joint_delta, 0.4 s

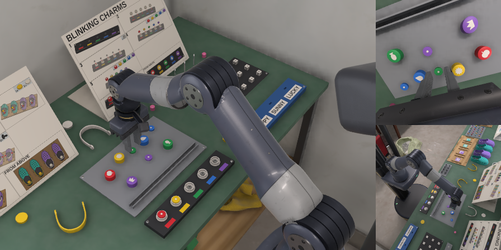R joints 6 62 54 0 65 -6, 649 -61 847, -2 0 -100, 0 100 0, 28. Torso joints 490. Base. Camera -52 570 1874, 43 -55 -71, -79 -62 0

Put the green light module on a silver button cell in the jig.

R501514478499503500500 B500500500
